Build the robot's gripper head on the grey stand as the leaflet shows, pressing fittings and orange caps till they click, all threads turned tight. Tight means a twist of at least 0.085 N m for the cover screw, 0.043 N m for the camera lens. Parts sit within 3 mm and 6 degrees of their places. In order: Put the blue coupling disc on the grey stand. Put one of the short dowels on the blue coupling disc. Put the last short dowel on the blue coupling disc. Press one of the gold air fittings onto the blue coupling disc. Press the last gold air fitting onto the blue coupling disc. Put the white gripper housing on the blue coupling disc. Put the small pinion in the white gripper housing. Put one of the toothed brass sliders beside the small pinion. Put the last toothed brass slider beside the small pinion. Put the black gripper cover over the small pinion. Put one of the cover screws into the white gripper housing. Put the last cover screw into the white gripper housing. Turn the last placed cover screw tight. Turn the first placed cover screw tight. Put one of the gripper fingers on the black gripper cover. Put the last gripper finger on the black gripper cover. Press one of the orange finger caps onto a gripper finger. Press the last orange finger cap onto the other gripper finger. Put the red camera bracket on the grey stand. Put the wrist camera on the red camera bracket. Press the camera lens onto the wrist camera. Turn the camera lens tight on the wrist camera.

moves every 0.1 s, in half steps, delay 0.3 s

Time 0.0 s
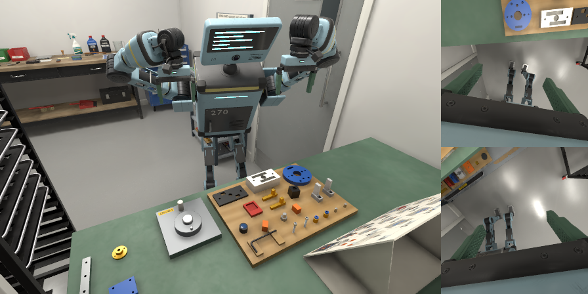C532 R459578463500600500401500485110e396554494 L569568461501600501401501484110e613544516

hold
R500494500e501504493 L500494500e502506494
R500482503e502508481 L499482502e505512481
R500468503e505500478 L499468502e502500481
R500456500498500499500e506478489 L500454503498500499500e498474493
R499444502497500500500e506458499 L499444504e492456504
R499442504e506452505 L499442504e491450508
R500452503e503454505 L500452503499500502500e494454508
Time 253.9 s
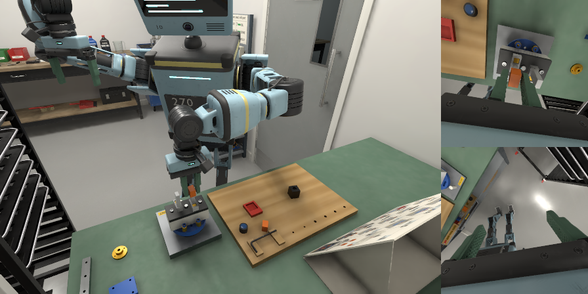C532 R395549425500600500402500519110e348530475 L482611374501600500409501458023e548555412

L577502493500522500500
L586532492500524500500e570512515
L589548492500526500500
L586548492500526500500
L586550492500524500500
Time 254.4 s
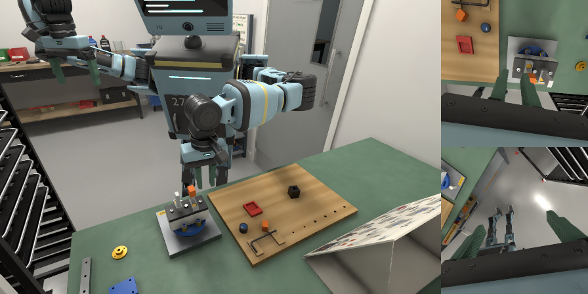C532 R395549425500600500402500519110e348530475 L495606373501600500405501470023e557552414

L586552492501524498500
L586554492501526498500
L582556494500526500500
L575558493500526500500
L563556495500526500500
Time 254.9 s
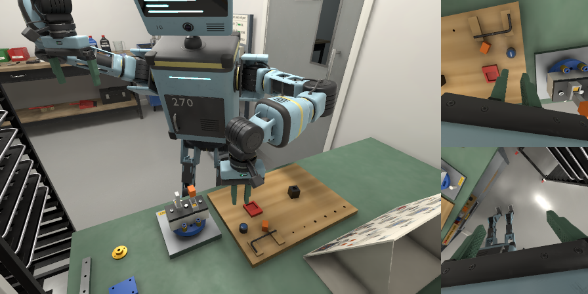C532 R395548425500600500402500519110e348531475 L519619371501600500400501494023e575558420

L542548495498524499500
L522538498498522499500e508508506
L508522499500514500500
hold
hold
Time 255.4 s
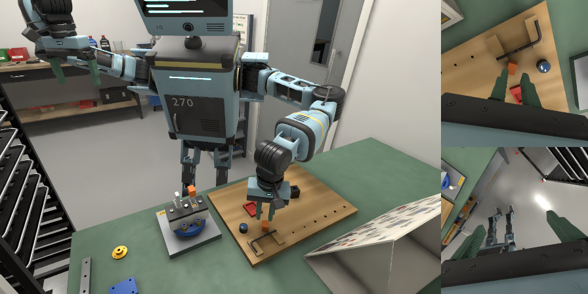C532 R395549425500600500402500519110e348531475 L535634370501600500402501518023e585565426

hold
L501508498
L503516500
L503528500
L501532498
L500524500
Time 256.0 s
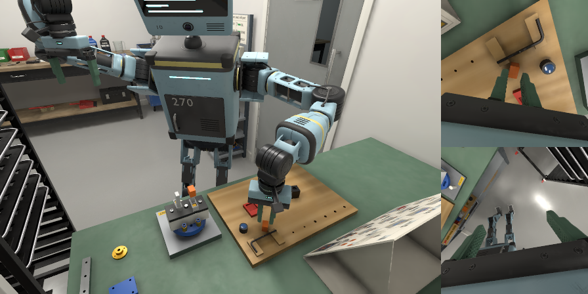C532 R394549425500600500402500519110e348530475 L536636370501600500403500522023e585566426

L499512502
hold
hold
L500504500500500500476
hold
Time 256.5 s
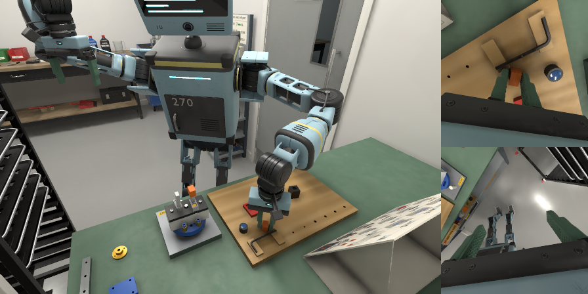C532 R394548425500600500402500519110e348530475 L536642369501600500402501522023e585568426

hold
L497504500502500501500
hold
L497500500
L496494502
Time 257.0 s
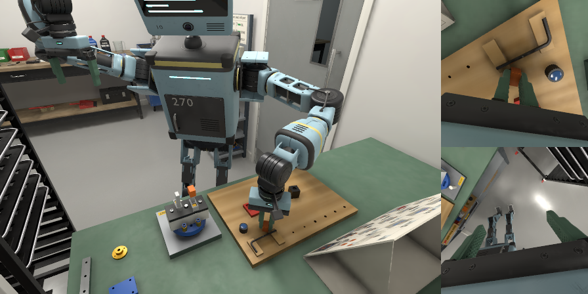C532 R395549425500600500402500519110e348531475 L537642369501600500402501522016e585568426

L497488500
L500486500
L500490500
L500492500
hold
